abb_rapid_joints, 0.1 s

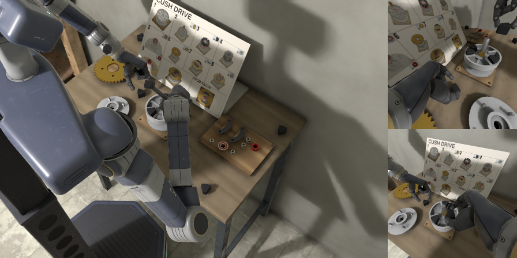R joints 65 39 -93 124 43 -66 46, 385 -28 163, -14 51 -85, 97 26 0, 12, tips 16 28 124, 15 66 125, 6 45 63, -10 43 56, -22 42 51. L joints 50 94 -145 91 21 24 96, 420 167 52, -29 -45 -85, -84 54 1, 21, tips 15 -22 124, 15 -72 125, 6 -44 74, -10 -40 66, -21 -39 60. Torso joints 660. Base. Camera -115 -685 1226, 39 40 -83, 72 -69 0
T_ROB_R: MoveAbsJ [65.1,39.1,-93.4,123.7,43.5,-66.1,45.8], vmax, fine, tool0;
T_ROB_R: g_MoveTo 12.2;
T_ROB_R: Set_thumb [15.6,28.2,124.4];
T_ROB_R: Set_index [15.5,66.2,125.5];
T_ROB_R: Set_middle [6.4,44.6,62.6];
T_ROB_R: Set_ring [-9.8,42.9,55.7];
T_ROB_R: Set_little [-21.8,41.7,50.9];
T_ROB_L: MoveAbsJ [50.3,93.9,-144.7,90.9,21.4,24.2,95.8], vmax, fine, tool0;
T_ROB_L: g_MoveTo 21.4;
T_ROB_L: Set_thumb [14.6,-21.6,124.4];
T_ROB_L: Set_index [15.0,-72.3,125.1];
T_ROB_L: Set_middle [6.4,-43.5,73.8];
T_ROB_L: Set_ring [-9.6,-40.1,66.2];
T_ROB_L: Set_little [-21.4,-39.4,59.9];
Set_torso [659.6];
Set_base [0.0,0.0,0.0];

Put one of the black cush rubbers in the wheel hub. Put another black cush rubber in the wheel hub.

T_ROB_R: MoveAbsJ [65.1,36.8,-100.0,120.6,40.7,-61.0,43.0], vmax, fine, tool0;
T_ROB_R: g_MoveTo 0.0;
T_ROB_R: Set_thumb [16.9,40.2,121.3];
T_ROB_R: Set_index [17.0,54.5,122.5];
T_ROB_R: Set_middle [6.4,44.7,62.6];
T_ROB_R: Set_ring [-10.0,42.3,55.9];
T_ROB_R: Set_little [-21.2,41.3,51.2];
T_ROB_L: MoveAbsJ [50.3,93.6,-144.6,90.9,21.4,23.7,95.6], vmax, fine, tool0;
T_ROB_L: g_MoveTo 21.1;
T_ROB_L: Set_thumb [14.8,-22.2,124.5];
T_ROB_L: Set_index [14.9,-71.2,125.1];
T_ROB_L: Set_middle [6.4,-43.7,73.7];
T_ROB_L: Set_little [-20.9,-39.3,59.5];
Set_torso [661.2];
Set_base [-0.1,0.0,0.0];
